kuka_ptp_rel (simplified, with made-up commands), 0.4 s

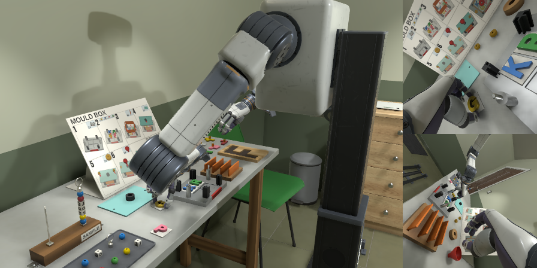R joints -22 34 17 111 96 -68 -102, 395 -287 155, 50 27 -83, 5 94 33, 15, tips 15 32 125, 24 61 125, 6 62 125, -10 40 66, -22 39 60. L joints 30 35 -82 107 -5 -75 68, 424 123 17, 5 24 -97, -98 19 0, 22, tips 15 -20 125, 15 -71 126, 7 -43 74, -10 -40 66, -21 -39 60. Torso joints 858. Base. Camera -198 970 574, 46 -83 -30, -87 -49 1

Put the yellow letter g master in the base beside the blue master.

L: PTP_REL {A1 0.09, A2 0.10, A3 0.10, A4 0.37, A5 0.16, A6 -0.27, A7 -0.15}
L: GRIP(4.8)
L: SET_thumb({thumb_x 0.5, thumb_y -6.7, thumb_z -0.8})
L: SET_index({index_x 1.2, index_y 6.3, index_z -1.0})
L: SET_middle({middle_x 0.0, middle_y 0.3, middle_z -2.4})
L: SET_ring({ring_x 0.1, ring_y 0.2, ring_z -3.6})
L: SET_little({little_x 0.6, little_y -0.2, little_z -4.2})
